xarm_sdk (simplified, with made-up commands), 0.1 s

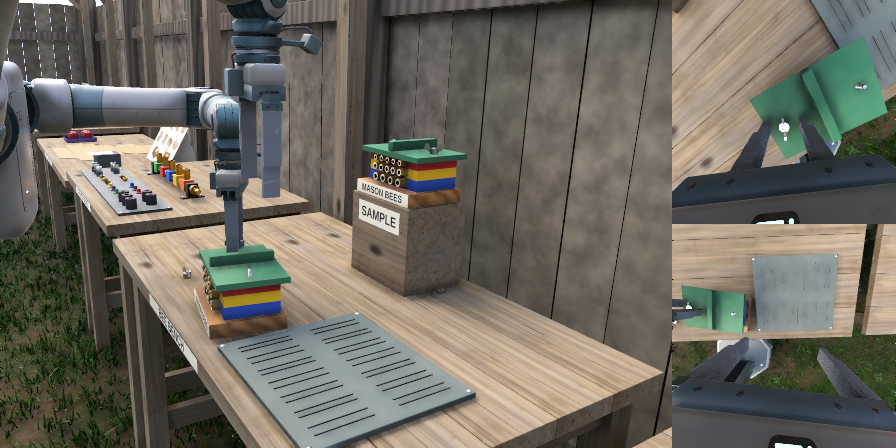R 482 -362 321, 0 0 -100, 0 -100 0, 128. L 503 -34 113, 0 0 -100, -34 -94 0, 54. Base. Camera 289 -1192 495, 34 90 -28, 94 -35 2
right.set_servo_cartesian([481.8, -362.4, 321.0, -179.9, 0.1, 0.0])
right.set_gripper_position(850)
left.set_servo_cartesian([503.4, -34.0, 113.1, 180.0, 0.0, -19.6])
left.set_gripper_position(356)
base.move(0.0, 0.0, 0.0)

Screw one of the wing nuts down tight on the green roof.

right.set_servo_cartesian([481.6, -362.2, 321.2, -179.9, 0.1, 0.0])
left.set_servo_cartesian([502.6, -33.8, 113.2, 180.0, 0.1, 16.4])
